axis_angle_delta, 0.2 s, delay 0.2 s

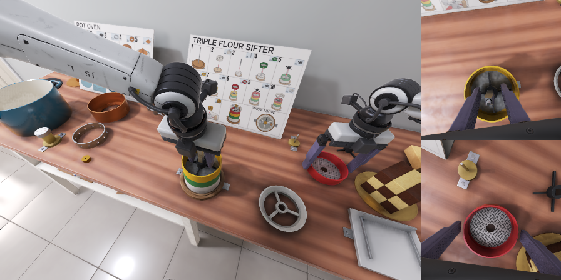R 463 -362 833, 0 0 -100, -4 -100 0, 128. L 419 39 906, 24 -7 -97, -30 -96 0, 44. Base. Camera 149 3 1288, 67 3 -74, 4 -100 0

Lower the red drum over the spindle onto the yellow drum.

right position: 0.0 0.1 -0.2; rotation: -0.81 0.57 0.09 0.2; gripper: 10.6
left position: 0.0 0.0 0.0
base: 0.0 0.0 0.0
